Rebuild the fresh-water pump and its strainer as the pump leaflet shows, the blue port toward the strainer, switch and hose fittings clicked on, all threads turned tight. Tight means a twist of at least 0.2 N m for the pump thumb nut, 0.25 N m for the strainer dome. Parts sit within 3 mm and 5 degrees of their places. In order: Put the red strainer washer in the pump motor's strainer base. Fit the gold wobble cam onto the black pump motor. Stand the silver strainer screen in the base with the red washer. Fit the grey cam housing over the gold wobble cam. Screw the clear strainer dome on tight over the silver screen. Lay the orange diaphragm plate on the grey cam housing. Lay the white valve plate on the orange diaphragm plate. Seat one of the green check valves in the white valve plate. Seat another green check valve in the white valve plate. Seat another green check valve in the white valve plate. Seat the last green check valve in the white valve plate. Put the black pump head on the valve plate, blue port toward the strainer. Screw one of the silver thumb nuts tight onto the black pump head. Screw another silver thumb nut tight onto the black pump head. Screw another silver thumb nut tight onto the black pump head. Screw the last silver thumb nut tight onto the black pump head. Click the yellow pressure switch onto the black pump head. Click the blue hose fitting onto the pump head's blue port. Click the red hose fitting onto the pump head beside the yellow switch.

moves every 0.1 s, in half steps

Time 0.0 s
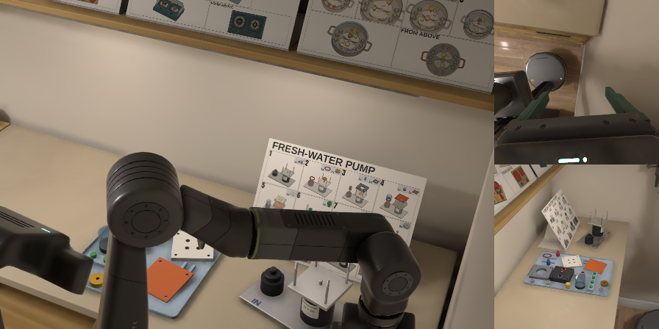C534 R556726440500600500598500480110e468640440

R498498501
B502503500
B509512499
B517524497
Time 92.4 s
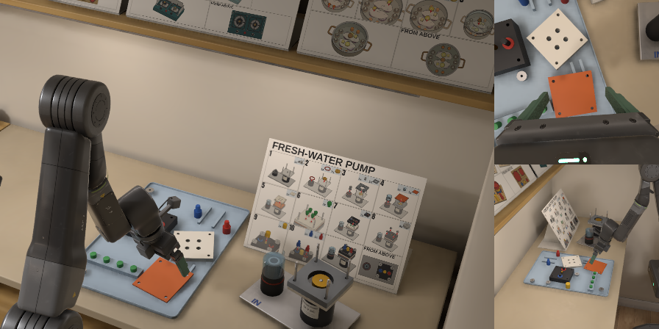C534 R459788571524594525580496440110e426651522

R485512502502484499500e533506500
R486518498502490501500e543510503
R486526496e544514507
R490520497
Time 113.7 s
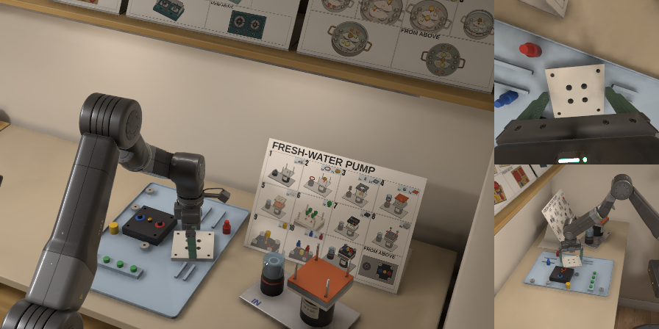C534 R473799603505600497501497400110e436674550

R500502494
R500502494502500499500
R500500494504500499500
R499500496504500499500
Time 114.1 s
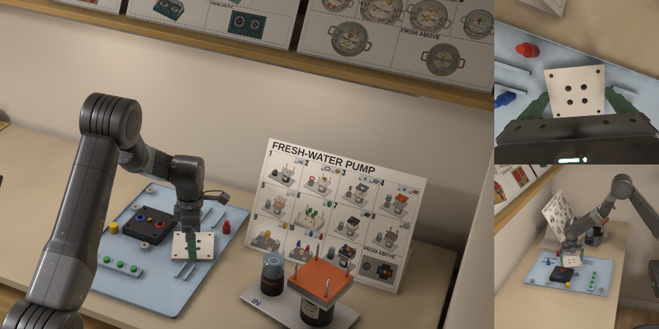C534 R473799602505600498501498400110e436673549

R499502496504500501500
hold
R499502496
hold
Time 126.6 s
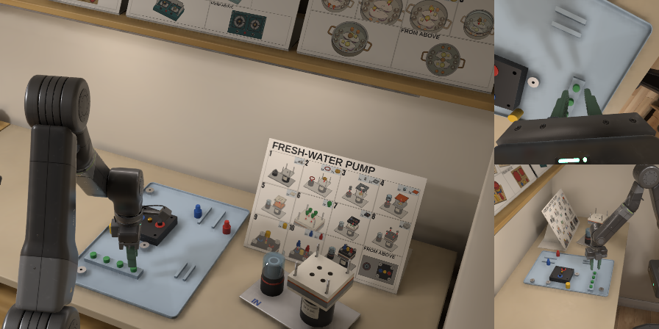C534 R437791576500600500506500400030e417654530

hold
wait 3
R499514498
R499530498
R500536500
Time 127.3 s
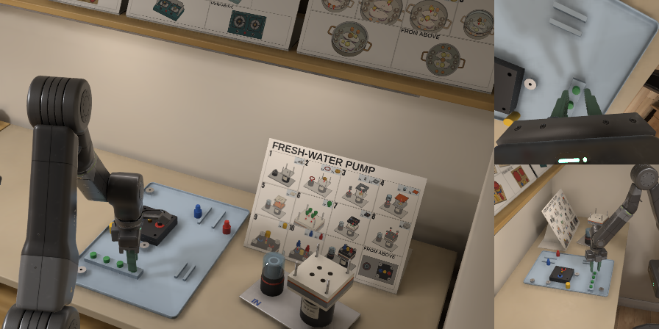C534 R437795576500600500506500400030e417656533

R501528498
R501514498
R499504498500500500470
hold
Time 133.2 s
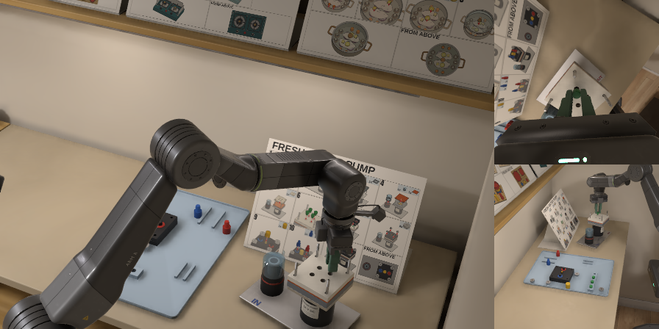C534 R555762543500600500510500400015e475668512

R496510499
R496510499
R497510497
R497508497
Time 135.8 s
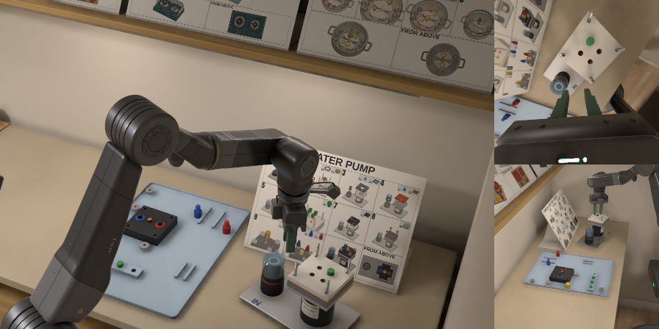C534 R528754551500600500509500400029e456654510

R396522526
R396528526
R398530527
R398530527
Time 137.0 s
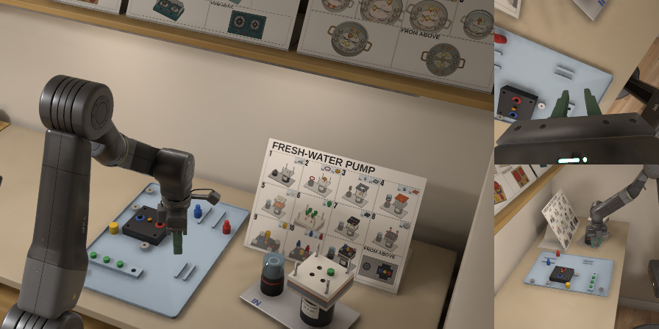C534 R463774570500600499507499400029e427648517

R400532527
R400532526
R400532526
R407534525502502501500
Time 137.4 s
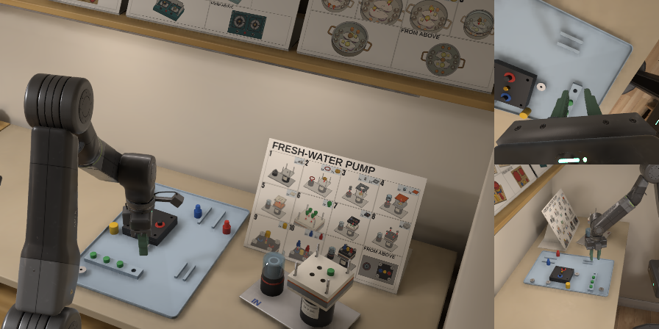C534 R442781576500600499507499400029e418650523

R415538523
R435538518
R463534509
R485522502
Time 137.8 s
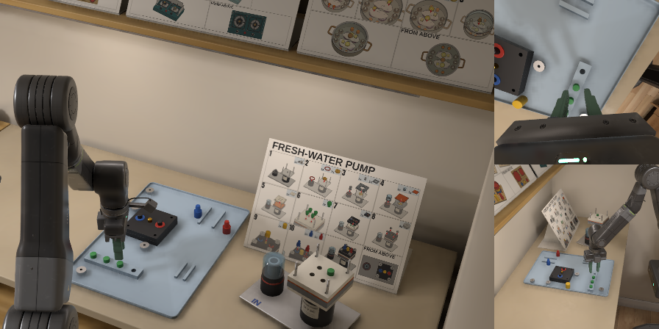C534 R428790580501600500506500400029e411654530

R496508499
hold
hold
hold
R502500499
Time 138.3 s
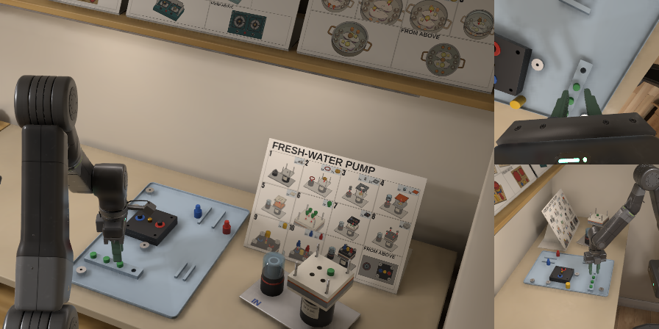C534 R427791580500600500506500400029e411655531

hold
R502500499
hold
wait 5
R501516496
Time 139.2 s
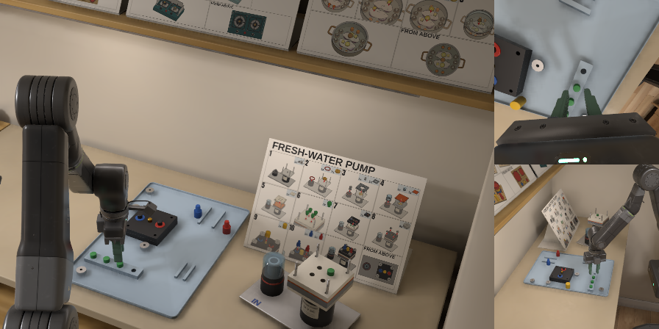C534 R428791580500600500506500400029e411655532

R501532496
R501534498
R501526498
R499514498
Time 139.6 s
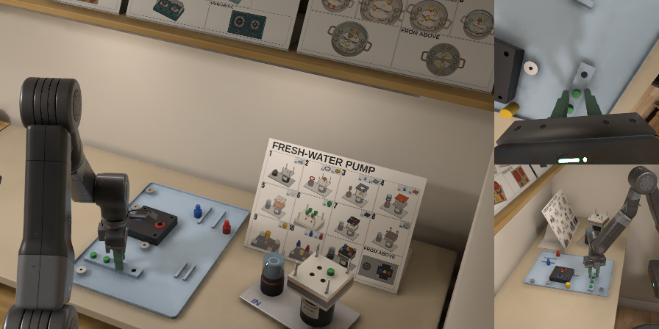C534 R428798580500600500506500400029e411658537

R499504498500500500471
R501500498
hold
hold
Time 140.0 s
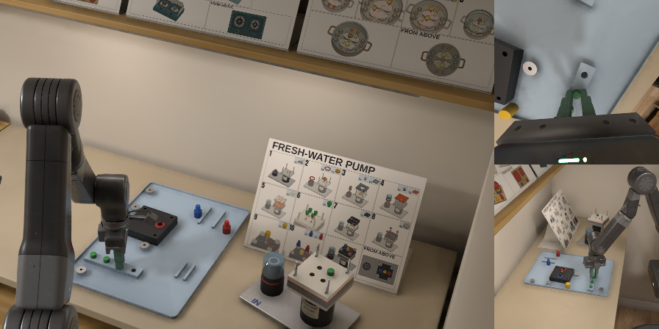C534 R428798580500600500506500400015e411659537

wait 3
R501486498
R503470497
R526452488
R553442481
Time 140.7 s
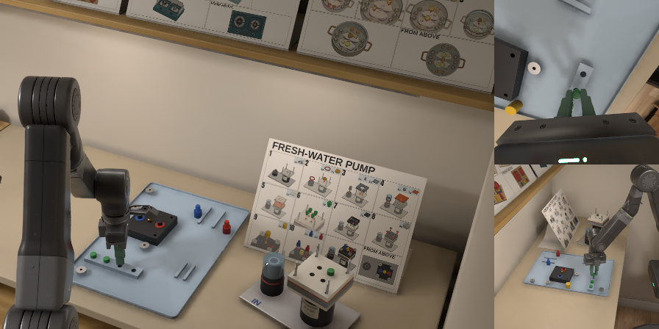C534 R430793579500600500506500400015e413656533

R576444472
R592454466
R598458464
R598458464
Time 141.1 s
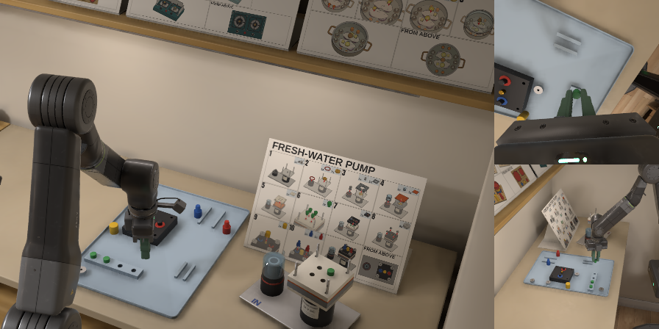C534 R448782573499600500506500400015e422650523

R598458466501498498500
R598460466
R598460464498498499500
R598460464
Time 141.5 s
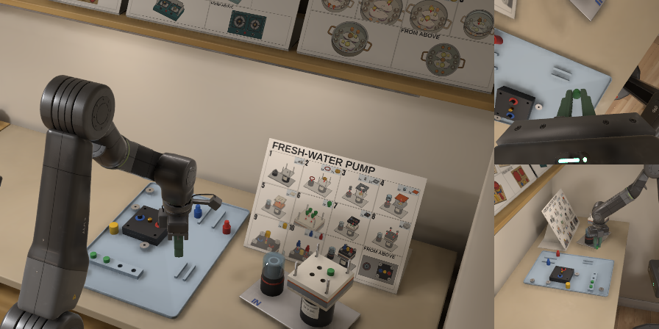C534 R470773566499600500507500400015e430648515

R598460466
R598458466
R596458465
R596460463501498498500
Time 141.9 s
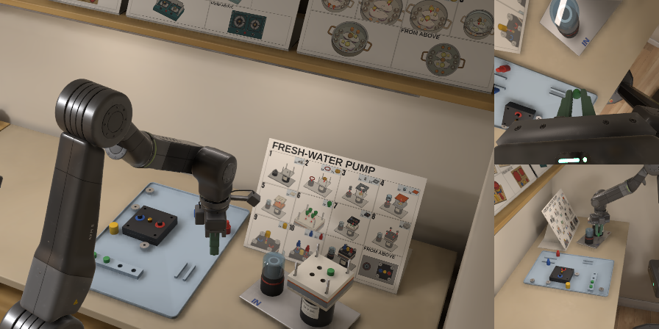C534 R491765558499600500508500400015e438647510

R596460463
R596460465
R596460465
R598460466
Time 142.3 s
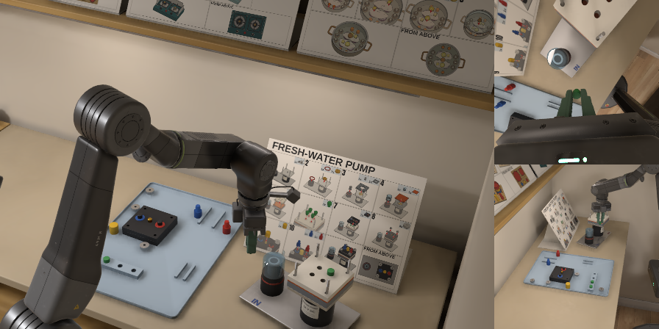C534 R512756551500600500509501400015e446649507

R598464466498498499500
R598470464
R600478464
R600488464501500498500
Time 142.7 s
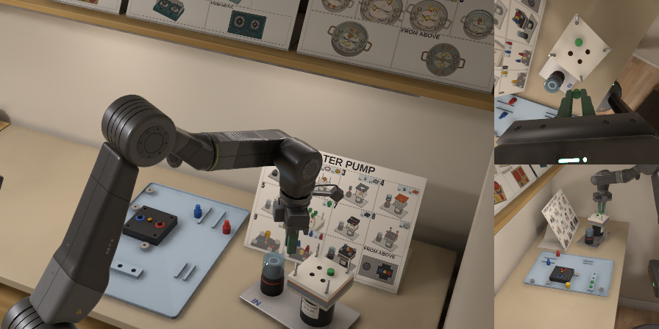C534 R534750544499600500510500400015e458654507

R594508465
R583526468
R548544482
R514550493
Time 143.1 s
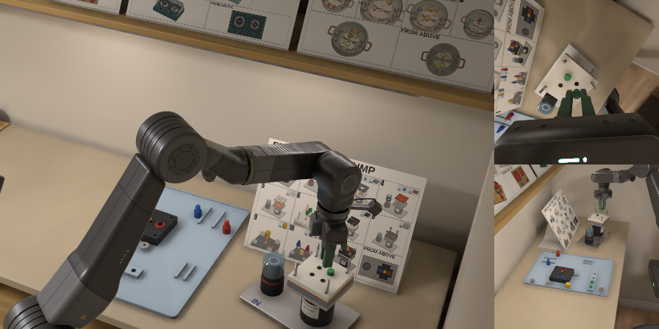C534 R552755538499600500510500400015e471662508

R496540499
R496524499
R496512499
hold
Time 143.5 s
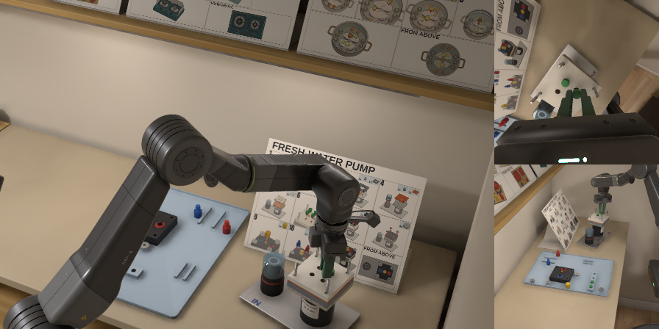C534 R551762538500600500510500400015e472663509

hold
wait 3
R496496499
hold
R496498499
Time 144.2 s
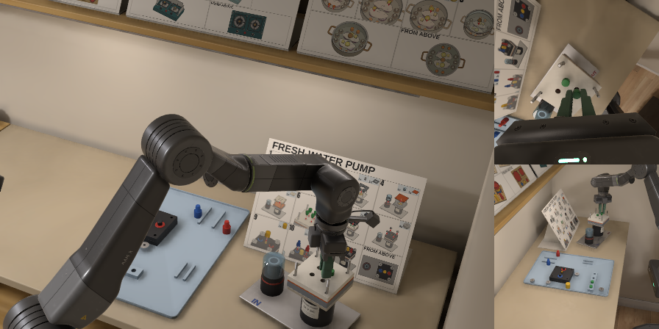C534 R551761538500600500510500400015e472663509

hold
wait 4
R497500497
R496504499
R496508499
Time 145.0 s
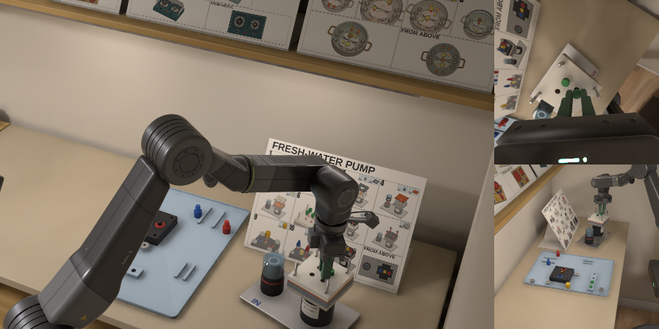C534 R551762538500600500510500400015e472663509

R496510499
R497508497
R496508499
R496508499
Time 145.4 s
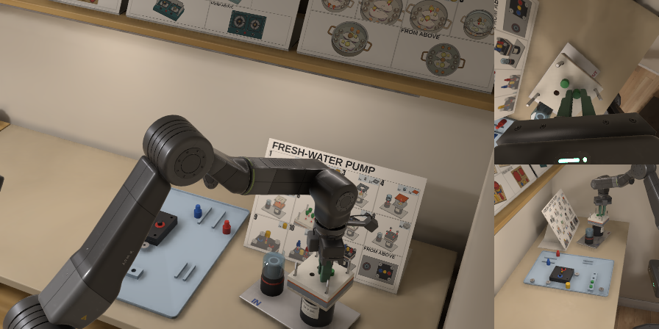C534 R551765538500600500510500400015e473664509

R496510499
R499506498
R499502498
hold
hold
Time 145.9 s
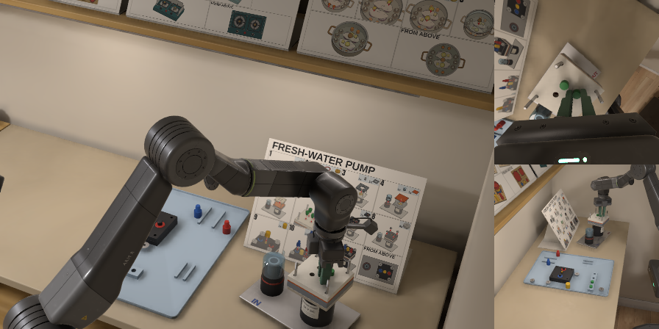C534 R551766538500600500510500400015e473665510

R496498499500498500511
hold
hold
hold
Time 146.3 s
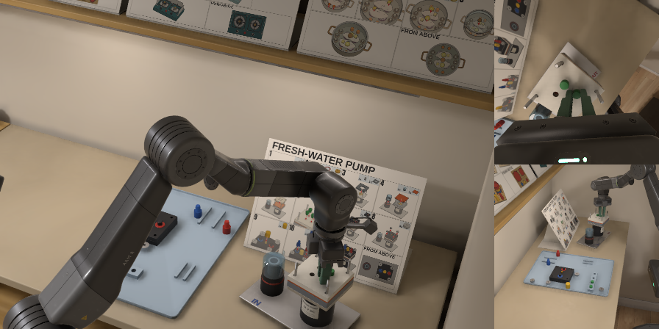C534 R551766538500600500510500401021e473665510

hold
hold
R499490498
R499478498
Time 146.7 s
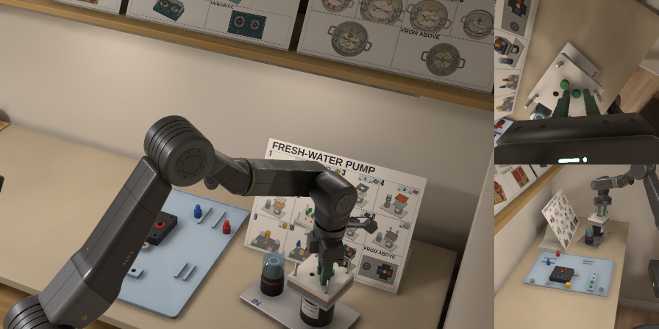C534 R551765538500600500510500401026e473664509

R498462499
R498446499
R476444506500500500503
R440452517
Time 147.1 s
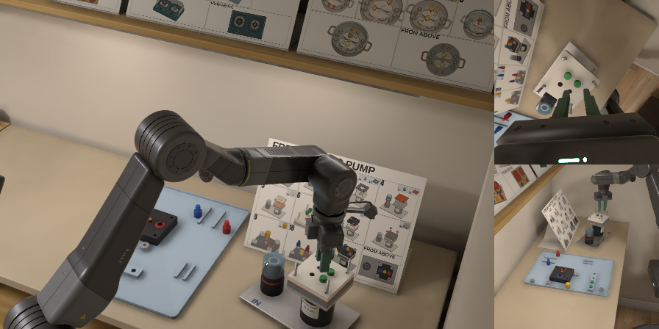C534 R547755539500600500510500401026e469661508

R409470530500502500500
R396488535
R391504536
R391512536
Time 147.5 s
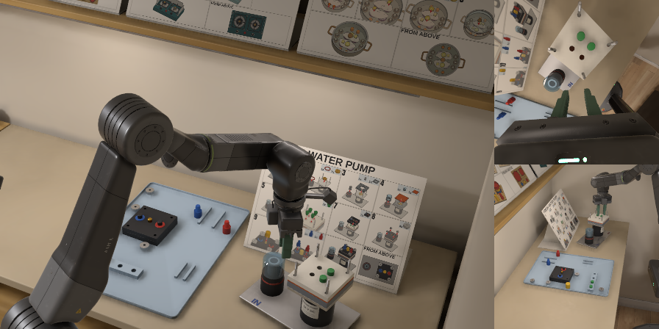C534 R526754546500600500510500400029e455652507

R393518536
R394524534
R394528534500502500500
R394530534
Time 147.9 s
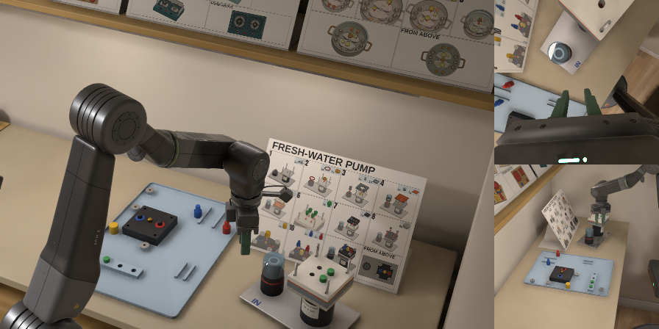C534 R503759554501600499509499400029e443648508

R396532535
R396530535
R396530535
R396532535502502501500
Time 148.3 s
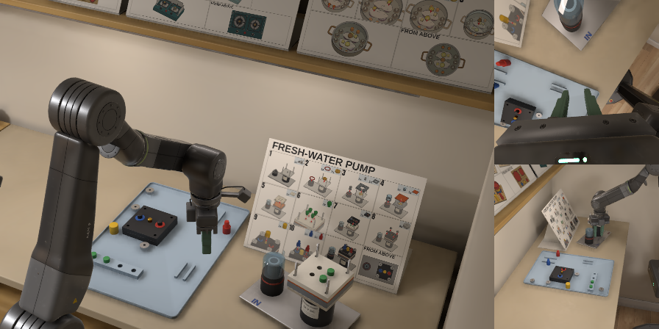C534 R481766562501600499508499400029e434647511

R396532533
R396530533
R398530535
R398532535
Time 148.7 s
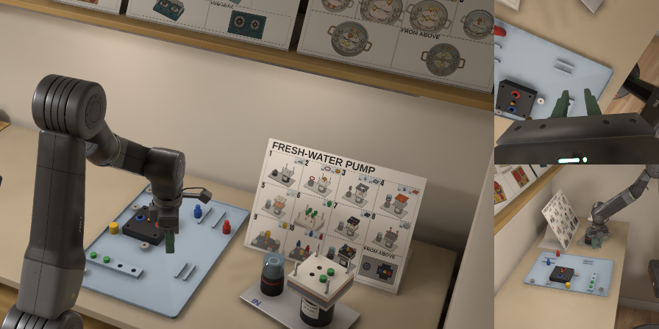C534 R459773570501600500508500400029e426647515

R396532535
R396532535501502502500
R396532535
R398532535
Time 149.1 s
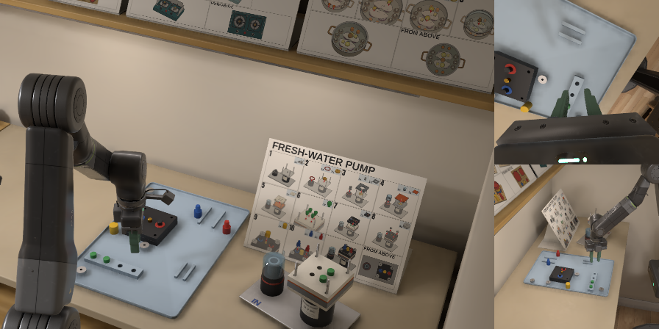C534 R436781577500600500507500400029e417649522

R403532532
R409536530
R430538523
R459534514
